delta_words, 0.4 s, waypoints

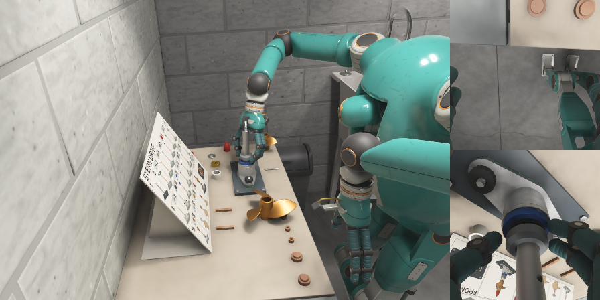R 42 564 1005, -20 95 -26, 75 -2 -66, 46, tips 0 -32 145, 12 30 146, -12 32 147. L 231 546 547, 0 100 0, -5 0 100, 126, tips 0 75 145, 12 -74 147, -12 -74 147. Base. Camera 1453, -3 47 88, 100 5 0

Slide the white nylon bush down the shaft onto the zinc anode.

R up 4 open 4t500499500i500503500m500501500 L right 0 B500500500
